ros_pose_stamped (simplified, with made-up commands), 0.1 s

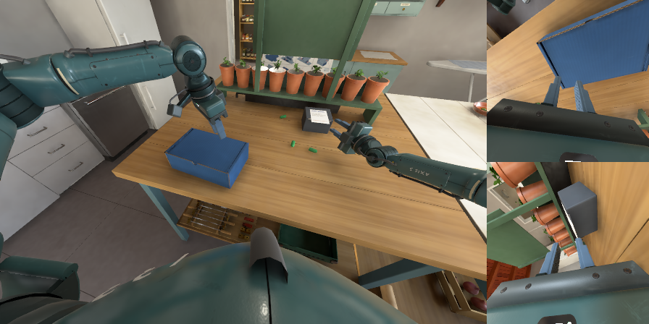R 706 -303 102, 93 35 -11, -16 13 -98, 31. L 511 125 181, 15 -17 -97, 76 65 1, 27. Base. Head 6 46. Camera 109 8 473, 69 7 -72, 10 -99 0
right_pose: {position: {x: 0.7063, y: -0.3027, z: 0.1015}, orientation: {x: -0.572, y: 0.477, z: -0.330, w: 0.579}}
right_gripper: {position: 0.0308}
left_pose: {position: {x: 0.5111, y: 0.1247, z: 0.1813}, orientation: {x: 0.417, y: 0.902, z: -0.045, w: 0.104}}
left_gripper: {position: 0.0272}
base: {forward: 0.0000, left: 0.0000, turn_left: 0.000}
head: {pan: 0.105, tilt: 0.801}

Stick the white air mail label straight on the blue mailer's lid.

right_pose: {position: {x: 0.7210, y: -0.3063, z: 0.0890}, orientation: {x: -0.615, y: 0.393, z: -0.354, w: 0.584}}
left_pose: {position: {x: 0.5112, y: 0.1249, z: 0.1808}, orientation: {x: 0.417, y: 0.902, z: -0.046, w: 0.104}}
